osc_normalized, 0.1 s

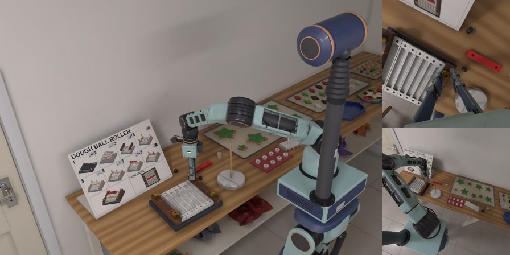R 493 273 83, 1 1 -100, 65 -76 0, 24. Base. Camera -659 1147 1210, 68 -52 -52, -64 -77 -6

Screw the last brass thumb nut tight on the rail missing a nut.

[0.000, 0.000, 0.000, 0.001, 0.002, -0.265, 0.82, 0.000, 0.000, 0.000]
